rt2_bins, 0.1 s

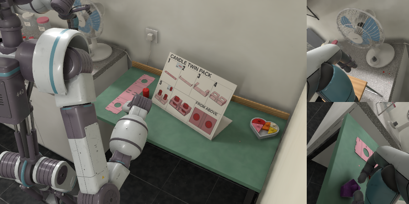R 333 -333 824, 28 -19 -94, 60 80 2, 9, tips 24 37 133, 26 79 135, 9 54 93. L 502 10 1186, 0 0 -100, -88 -48 0, 119, tips 21 14 152, 30 -130 154, 6 -130 154. Base. Camera -720 -657 1911, 73 16 -66, 21 -98 -1

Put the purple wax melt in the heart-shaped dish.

0 128 128 125 128 128 128 235 128 128 128 128 128 128 128 128 128 128 128 128 128 128 128 0 128 128 128 128 128 128 128 128 128 128 128 128
